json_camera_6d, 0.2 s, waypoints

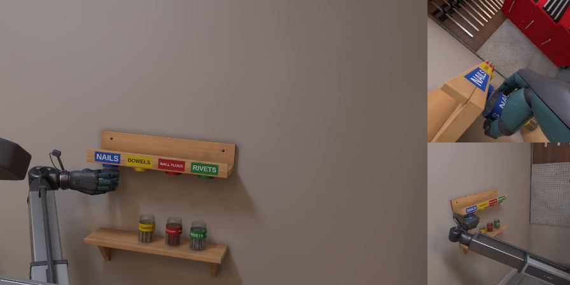R -348 107 1884, 70 -9 71, 71 17 -68, 53, tips 15 8 122, 21 76 123, 4 76 123, -13 76 120, -28 76 107. Base. Camera 1588, 7 -98 -17
{"arm": {"position": [-0.348, 0.107, 1.884], "rotation": [0.065, -0.981, -0.181, 0.715, 0.172, -0.678], "gripper": 0.053, "thumb": [0.015, 0.008, 0.122], "index": [0.021, 0.076, 0.123], "middle": [0.004, 0.076, 0.123], "ring": [-0.013, 0.076, 0.120], "little": [-0.028, 0.076, 0.107]}, "base": [0.000, 0.000, 0.000]}

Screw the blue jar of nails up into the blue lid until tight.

{"arm": {"position": [-0.349, 0.108, 1.886], "rotation": [0.065, -0.981, -0.182, 0.754, 0.167, -0.636], "gripper": 0.037, "thumb": [0.016, 0.025, 0.120], "index": [0.021, 0.075, 0.123], "middle": [0.004, 0.078, 0.123], "ring": [-0.013, 0.076, 0.119], "little": [-0.028, 0.077, 0.108]}, "base": [0.000, 0.001, 0.000]}
